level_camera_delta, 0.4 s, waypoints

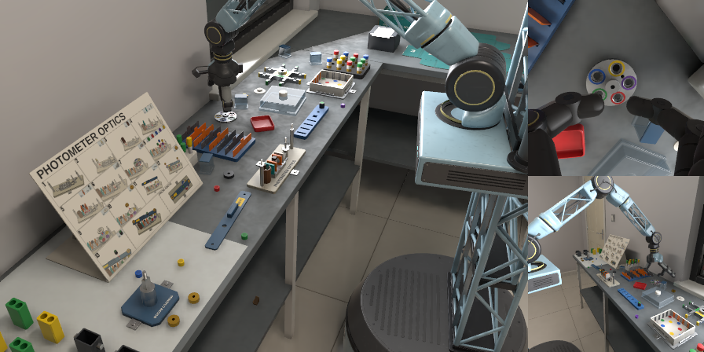R -146 833 1617, -3 99 14, -22 -15 96, 24, tips 0 -25 158, 30 122 159, 0 22 160, -30 125 157. Base. Camera 888, -1 58 82, 100 1 0

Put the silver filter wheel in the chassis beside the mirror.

R499541501499500501499t500500500i500503498m500500500r500500500 B500500500
